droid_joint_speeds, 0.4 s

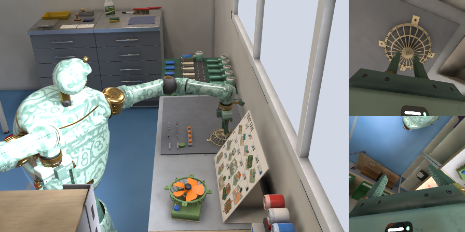R joints 147 61 -103 125 -101 123 -159, 379 -259 278, 0 0 -100, 0 100 0, 110. L joints 78 81 -66 64 120 -108 -120, 438 663 70, -1 1 -100, 68 -73 -1, 35. Torso joints 230. Base. Camera 1301 -754 1113, -56 66 -50, 78 63 -3

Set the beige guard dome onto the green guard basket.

[0.00, 0.00, 0.00, 0.00, 0.00, 0.00, 0.00, 0.00, -0.09, -0.06, -0.01, -0.07, -0.06, 0.15, -0.11, 0.75, 0.000, 0.000, 0.000, 0.000]
